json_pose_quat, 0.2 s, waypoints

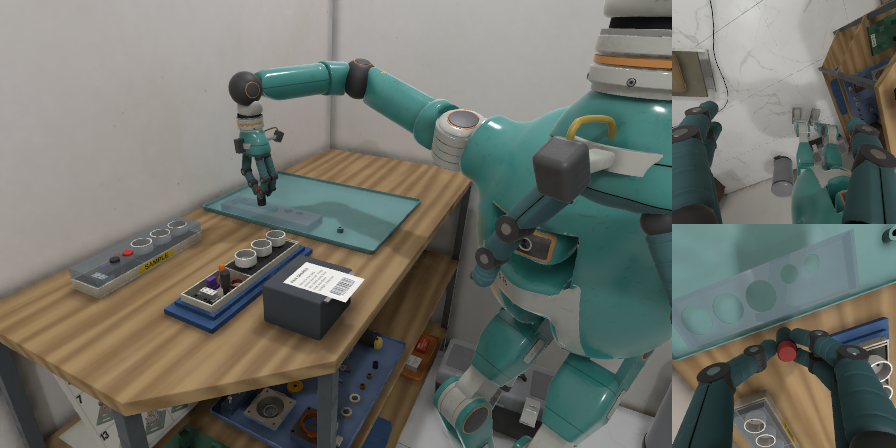R 420 -535 99, -7 4 -100, -24 97 6, 12, tips 0 -15 145, 12 15 147, -12 14 146. L 522 263 288, 0 0 -100, 0 -100 0, 126, tips 0 75 145, 12 -74 147, -12 -74 147. Base. Camera 783 371 462, -49 -76 -42, -85 53 3
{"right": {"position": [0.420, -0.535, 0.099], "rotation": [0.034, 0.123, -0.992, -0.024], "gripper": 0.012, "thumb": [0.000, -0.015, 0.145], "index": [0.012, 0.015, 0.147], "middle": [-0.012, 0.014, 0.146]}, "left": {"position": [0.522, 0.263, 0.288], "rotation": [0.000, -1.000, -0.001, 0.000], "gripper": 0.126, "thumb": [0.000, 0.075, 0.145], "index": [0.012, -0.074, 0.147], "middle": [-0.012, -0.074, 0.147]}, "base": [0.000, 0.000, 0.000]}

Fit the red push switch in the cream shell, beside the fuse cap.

{"right": {"position": [0.445, -0.494, 0.104], "rotation": [0.040, 0.200, -0.979, -0.022], "gripper": 0.000, "thumb": [0.000, -0.010, 0.143], "index": [0.012, 0.011, 0.145], "middle": [-0.012, 0.010, 0.145]}}
